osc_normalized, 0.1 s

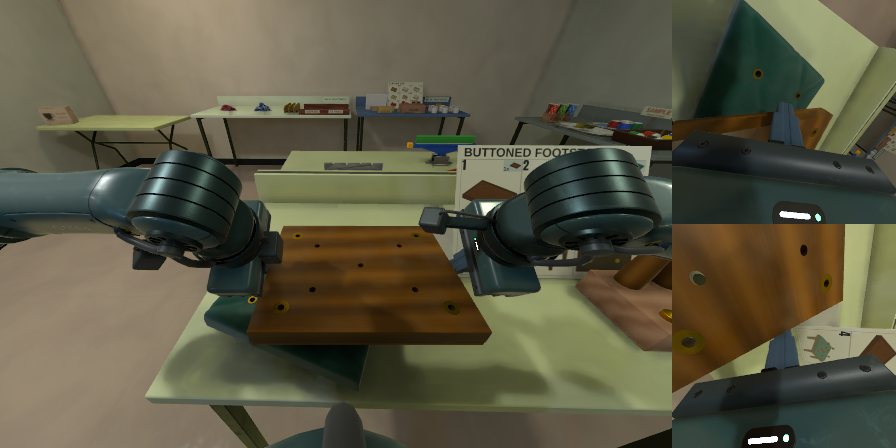R 381 -185 940, 51 -1 -86, 86 0 51, 0. L 373 125 939, 51 3 -86, 86 4 51, 0. Base. Camera 118 2 1203, 82 2 -57, 3 -100 0

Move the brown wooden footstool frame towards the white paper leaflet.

[-0.012, -0.142, -0.002, 0.000, 0.000, 0.000, 0.99, -0.009, -0.141, -0.001, 0.002, 0.004, -0.009, 1.00, 0.000, 0.000, 0.000]
